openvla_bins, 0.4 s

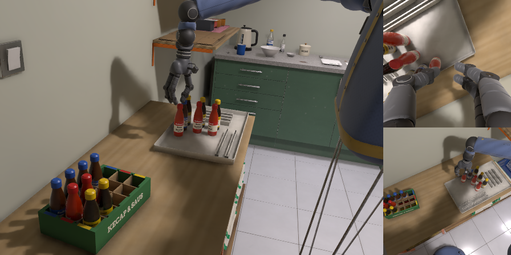R -58 -124 1474, -13 94 32, -70 14 -69, 31, tips 0 -28 177, 15 26 178, -15 26 178. Base. Camera 663, 7 -92 -39

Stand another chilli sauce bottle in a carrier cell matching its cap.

136 118 156 129 132 130 52 128 128 128 128 128 128 128 128 128 128 128 128
